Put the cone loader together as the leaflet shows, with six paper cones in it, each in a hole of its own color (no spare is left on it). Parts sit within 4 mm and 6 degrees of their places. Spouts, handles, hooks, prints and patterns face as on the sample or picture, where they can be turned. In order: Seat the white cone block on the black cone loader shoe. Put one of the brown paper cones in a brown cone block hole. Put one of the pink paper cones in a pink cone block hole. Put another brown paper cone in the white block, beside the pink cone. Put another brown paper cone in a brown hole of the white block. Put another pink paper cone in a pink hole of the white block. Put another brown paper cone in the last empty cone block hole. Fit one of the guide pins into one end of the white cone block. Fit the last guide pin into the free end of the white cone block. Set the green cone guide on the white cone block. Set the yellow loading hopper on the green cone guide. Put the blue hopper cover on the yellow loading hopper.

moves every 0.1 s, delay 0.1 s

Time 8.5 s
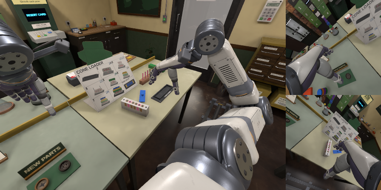C539 R521570348500600500420500561096t515488623i521606624m504606625r487607622l472604602e598580325 L424565317500600500580500440096t515512623i521394624m504394625r487393622l472396602e398530233 E448539

hold
R500498500 L500498500
R500494500e500494500 L500494500e500494500
R500487500e500487500 L500487500e500486500
R500480500e500479499 L500480500e500479500
R500474500e499475501 L500474500e500475500
R500469500e498471504 L500469500e501472500
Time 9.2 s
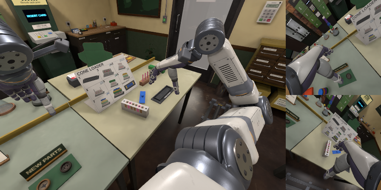C539 R521570348500600500420500561096t515488623i521606624m504606625r487607622l472604602e598580325 L424565317500600500580500440096t515512623i521394624m504394625r487393622l472396602e398530232 E448539

R500470500e499472503 L500470500e501473500
R500474500e500474501 L500474500e501475500
R500478500e500478499 L500478500e500478500
R500476500e500477500 L500476500e500477500
R500477500e500477499 L500477500e500477500
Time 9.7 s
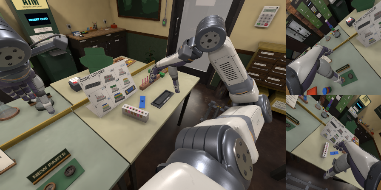C539 R521569348500600500420500561096t515488623i521606624m504606625r487607622l472604602e597578326 L424563317500600500580500440096t515512623i521394624m504394625r487393622l472396602e399528233 E448539

R500477500e500477499 L500477500e500476500
R500477500e500476499 L500477500e500475500
R500475500e500475500 L500475500e500475500
R500475500e500475500 L500476500e500476500
R500476500e500476500 L500476500e500476500
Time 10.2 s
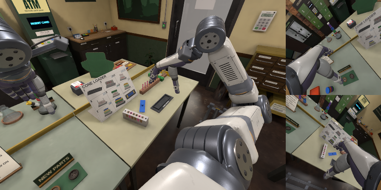C539 R521569348500600500420500561096t515488623i521606624m504606625r487607622l472604602e598578326 L424564317500600500580500440096t515512623i521394624m504394625r487393622l472396602e399528233 E448539

R500477500e500476500 L500477500e500476500
R500479500e501478498 L500478500e500477500
R500483500e502481495 L500483500e499480500
R500490500e502488496 L500490500
L500497500
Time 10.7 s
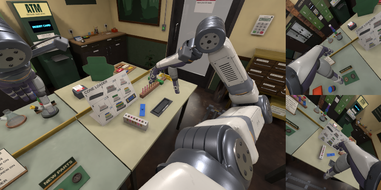C539 R521570348500600500420500561096t515488623i521606624m504606625r487607622l472604602e598580325 L424564317500600500580500440096t515512623i521394624m504394625r487393622l472396602e398530233 E448539

R500500500
hold
hold
hold
hold
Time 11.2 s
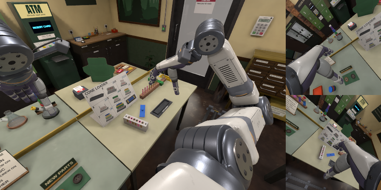C539 R521571348500600500420500561096t515488623i521606624m504606625r487607622l472604602e598580325 L424565317500600500580500440096t515512623i521394624m504394625r487393622l472396602e398530233 E448539

B500496500
B500491500
L501500501 B500484500
B500477500
B500470499
B500465499
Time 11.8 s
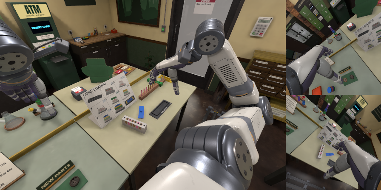C539 R521570348500600500420500561096t515488623i521606624m504606625r487607622l472604602e600580327 L424565317500600500580500439096t515512623i521394624m504394625r487393622l472396602e400530234 E448539

B499459499
B499453500
B500449499
B500444499
B500439499
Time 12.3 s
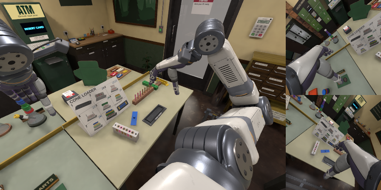C539 R521570348500600500420500561096t515488623i521606624m504606625r487607622l472604602e598580325 L424565317500600500580500440096t515512623i521394624m504394625r487393622l472396602e398530233 E448539

B500435499
B500433499
B500429499
B500426499
B500425499
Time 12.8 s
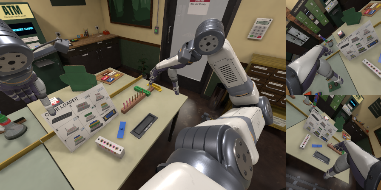C539 R521570348500600500420500561096t515488623i521606624m504606625r487607622l472604602e598580325 L424565317500600500580500439096t515512623i521394624m504394625r487393622l472396602e398530233 E448539

B500424499
B500424499
B500423499
B500424499
B500425499
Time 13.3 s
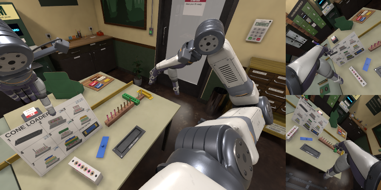C539 R521571348500600500420500561096t515488623i521606624m504606625r487607622l472604602e598580325 L424565317500600500580500440096t515512623i521394624m504394625r487393622l472396602e398530232 E448539

B500426499
B501429499
B501431499
B500434499
B500438499
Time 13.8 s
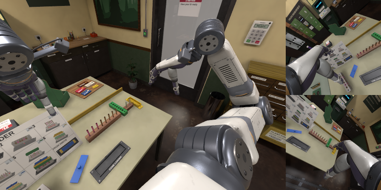C539 R521571348500600500420500561096t515488623i521606624m504606625r487607622l472604602e598580325 L424565317500600500580500440096t515512623i521394624m504394625r487393622l472396602e398530232 E448539

B501443499
B500448499
B500453499
B501457499
B501464499
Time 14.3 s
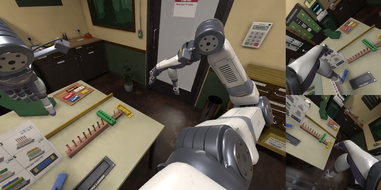C539 R521571348500600500420500561096t515488623i521606624m504606625r487607622l472604602e598580325 L424565317500600500580500440096t515512623i521394624m504394625r487393622l472396602e398530232 E448539

B500469500
B500476500
B500483500
B500489500
hold
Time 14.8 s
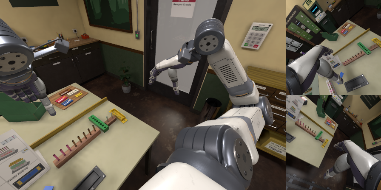C539 R521571348500600500420500561096t515488623i521606624m504606625r487607622l472604602e598580325 L424565316500600500580500440096t515512623i521394624m504394625r487393622l472396602e398530232 E448539

hold
hold
hold
hold
hold
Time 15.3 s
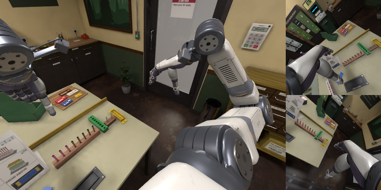C539 R521570348500600500420500561096t515488623i521606624m504606625r487607622l472604602e598580325 L424565317500600500580500440096t515512623i521394624m504394625r487393622l472396602e398530233 E448539

hold
hold
hold
E502501
E517505
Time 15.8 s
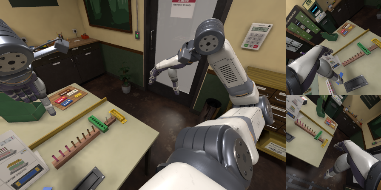C539 R521570348500600500420500561096t515488623i521606624m504606625r487607622l472604602e598580325 L424565317500600500580500440096t515512623i521394624m504394625r487393622l472396602e398530233 E448539

E546514
E582525
E613536
E632542
E636543
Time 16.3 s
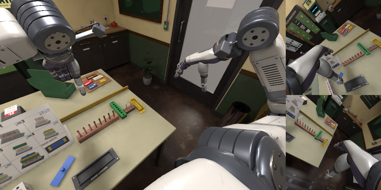C544 R553569339500600500440500580096t515488623i521606624m504606625r487607622l472604602e620578296 L451563335500600500561500420096t515512623i521394624m504394625r487393622l472396602e403528261 E464544

E625539
E597530
E561519
hold
hold
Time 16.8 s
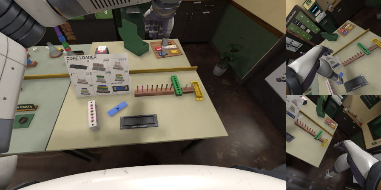C555 R606565294500600500495500600096t515488623i521606624m504606625r487607622l472604602e638575220 L519560347500600500505500400096t515512623i521394624m504394625r487393622l472396602e438525313 E498554

hold
hold
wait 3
Lr500502500
Li501500500m501500500r500520501l501508504
Li502500500r501552487l503537506
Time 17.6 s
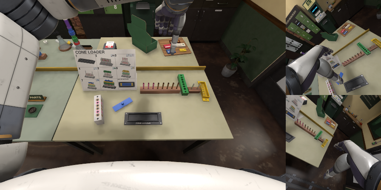C556 R609565290500600500499500600096t515488623i521606624m504606625r487607622l472604602e638574215 L524559347500600500501500400096t515512623i521394624m504394625r488395622l472396602e442524316 E500555

Li502500500m502500500r502561457l507561486
Lr502539448l506552460
Lr502512463l504525456
Lr501501488l500503472
Lr500500498l500500492
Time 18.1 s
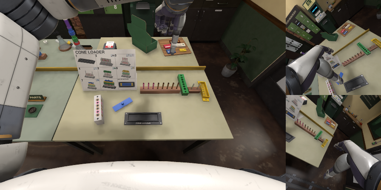C556 R609565290500600500499500600096t515488623i521606624m504606625r487607622l472604602e638574215 L524559347500600500501500400096t515512623i523394624m506394625r490460570l479462566e442524316 E500555

Lr500500498l501500498
Rr500499500 Ll501500498
Ri501500500m501500500r500480501l501492504 Lr500500498l500499498
Ri502500500m502500500r501448487l503463506 Lr500500498
Ri502500500r502438457l507439486
Rr502460448l506448460
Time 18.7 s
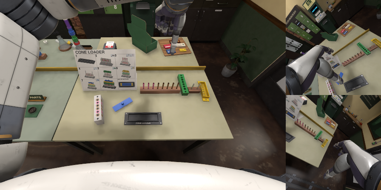C556 R609565290500600500499500600096t515488623i523605624m505606625r488565615l474577609e638574215 L524559347500600500501500400096t515512623i523394624m506394625r490460566l479461560e442524316 E500555

Rr502488463l504475456
Rr501499488l500497472
Rr500500498l500500492
Rr500500498l501500498 L499501500t500495501i500508501m500506500
Rr500500498l501500498 L494506499500502500500t500488501i500515501m500512500
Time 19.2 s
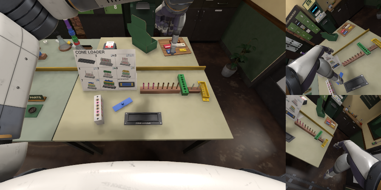C556 R609565290500600500499500600096t515488623i523606624m506606625r490540569l479538562e638574215 L524559347500600500501500400096t515512623i523395624m506394625r490460566l479461560e442524316 E500555

Rr500500498l500500498 L486514499500505500500t500487501i501514500m500512500
Rr500500498l500501499 L474525499500510500500t500488500i501504500m500512500
Rl500501499 L464534499500513500500t500495500i500503500m500505500
L458541498500515500500m501500500
L456543497500516500500t500492500i500507500m500503500r500500499l500500499
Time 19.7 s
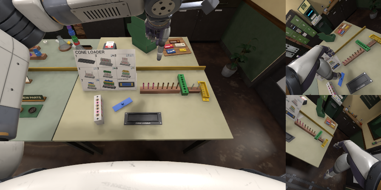C556 R609565290500600500499500600096t515488623i523606624m506606625r490540566l479539560e638574215 L512571346500600500486500401071t515496624i524411625m506410625r490460566l479461560e425533316 E500555

L456543496500516500500t500499500i500501500m500501500r499500500e442530486
L457542496500516500500t500491500i500504500m500506500r500500499e444528481
L457543497500516500500t500502500i500498500m500501500r500500501e444527476
L457543497499516500500
L456544497499517500500
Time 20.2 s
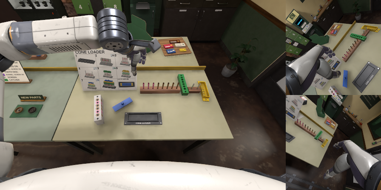C556 R609564290500600500499500600096t515488623i523606624m506606625r490540566l479539559e638574215 L492592344500600500460500408064t515492624i524413625m506413625r490460566l478461559e399547306 E500555

L456543497500517500500t500502500m500499500
L456543497500516500500
L456543497500516500500
L456543497500516500500
L457543498500516500500e472510465
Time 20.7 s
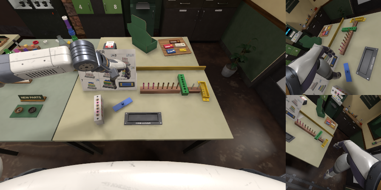C556 R609564290500600500499500600096t515488623i523606624m506606625r490540566l479539559e638574215 L473610342500600500439500421067t515494624i524412625m506412625r490460566l478461559e383556293 E500555

L457543497500516500500
L456544498500516500500
L456543497500517500500
L457543497500517500500
L457543497500516500500
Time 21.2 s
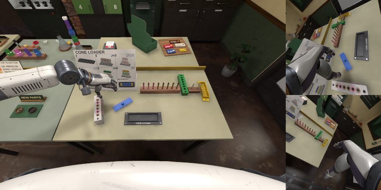C556 R609565290500600500499500600096t515488623i523606624m506606625r490540566l479539559e638574215 L453631341500600500420500440067t515494624i524412625m506412625r490460566l478461559e372561277 E500555

L456544498500515500500
L457543498501514500500
L459544498501514500500
L463544497501515500500
L469541498500515500500
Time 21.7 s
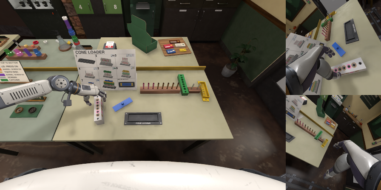C556 R609565290500600500499500600096t515488623i523606624m506606625r490540566l479539559e638574215 L432651339500600500409500460067t515494624i524412625m506412625r490460566l478461559e370567270 E500555

L481531499500513500500e506514505
L491521499500510500500e506509507
L497512499500506501500
L497513498
hold
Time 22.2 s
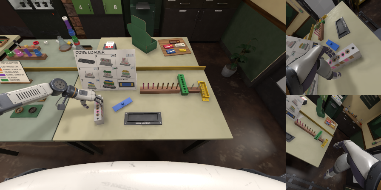C556 R609565290500600500499500600096t515488623i523606624m506606625r490540566l479539559e637574215 L426661340502600501403502475067t515494624i524411625m506412624r490460566l478461559e371573273 E500555

L497512498m500499503
L497512498498501503500
hold
Li500502500m500499504
L497508498m500500503
L497502498i500502500m500499503
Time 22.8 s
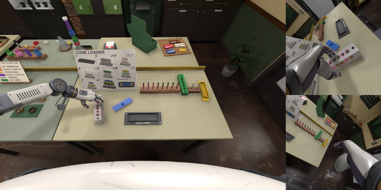C555 R609565290500600500499500600096t515488623i523606624m506606625r490540566l479539559e637574215 L426661340503600502403503476067t515494624i524411625m506413624r490460566l478461559e372574273 E500555

L499496498i500502500
L502491498i500502500
L508489497
L513492497m500501500
L514497497500501501500i500499500m500501499
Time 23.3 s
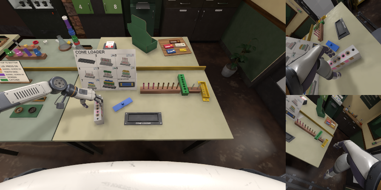C556 R609564290500600500499500600096t515488623i523606624m506606625r490540566l479539559e638574215 L427658338501600500403501476067t515494624i524413625m506412627r490460566l478461559e371572271 E500555

L510500498
L505501500
L502501500
hold
hold
L501507499
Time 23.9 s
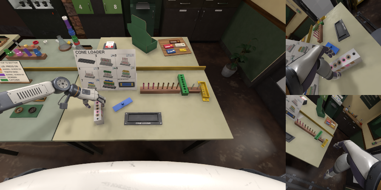C556 R609565290500600500499500600096t515488623i523606624m506606625r490540566l479539559e638574215 L431657338500600500403500477067t515494624i524413625m506413626r490460566l478461559e372572273 E500555

L501515499
L500520499
L500519500
L500512500
hold
